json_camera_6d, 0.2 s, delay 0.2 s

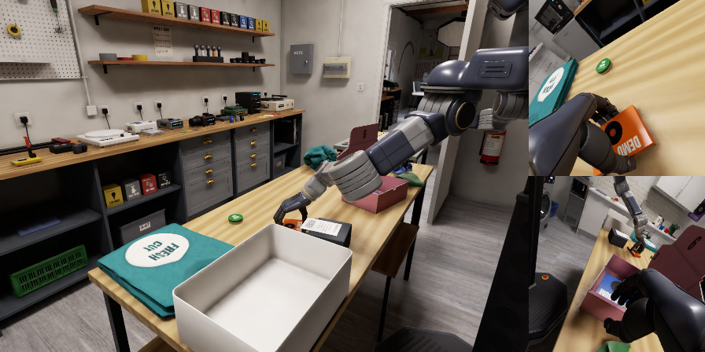R 624 -53 1337, -5 100 6, -74 0 -67, 30, tips 15 24 125, 21 69 126, 4 69 126, -12 70 122, -28 72 109. L 97 177 1064, 1 94 33, 98 6 -18, 65, tips 16 -2 125, 21 -82 126, 4 -83 125, -13 -83 122, -28 -80 109. Base. Camera 1336, -1 -94 -33
{"right": {"position": [0.624, -0.053, 1.337], "rotation": [0.668, 0.072, -0.741, -0.743, 0.003, -0.669], "gripper": 0.030, "thumb": [0.015, 0.024, 0.125], "index": [0.021, 0.069, 0.126], "middle": [0.004, 0.069, 0.126], "ring": [-0.012, 0.070, 0.122], "little": [-0.028, 0.072, 0.109]}, "left": {"position": [0.097, 0.177, 1.064], "rotation": [0.191, -0.323, 0.927, 0.982, 0.056, -0.183], "gripper": 0.065, "thumb": [0.016, -0.002, 0.125], "index": [0.021, -0.082, 0.126], "middle": [0.004, -0.083, 0.125], "ring": [-0.013, -0.083, 0.122], "little": [-0.028, -0.080, 0.109]}, "base": [0.000, 0.000, 0.000]}

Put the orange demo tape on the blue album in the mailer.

{"right": {"position": [0.624, -0.053, 1.337], "rotation": [0.668, 0.072, -0.741, -0.743, 0.003, -0.669], "gripper": 0.030, "thumb": [0.015, 0.024, 0.125], "index": [0.021, 0.069, 0.126], "middle": [0.004, 0.069, 0.126], "ring": [-0.012, 0.069, 0.122], "little": [-0.028, 0.072, 0.109]}, "left": {"position": [0.103, 0.134, 1.073], "rotation": [0.207, -0.322, 0.924, 0.978, 0.059, -0.199], "gripper": 0.051, "thumb": [0.016, -0.018, 0.125], "index": [0.021, -0.074, 0.125], "middle": [0.004, -0.076, 0.124], "ring": [-0.012, -0.081, 0.122], "little": [-0.028, -0.079, 0.109]}, "base": [0.000, 0.000, 0.000]}
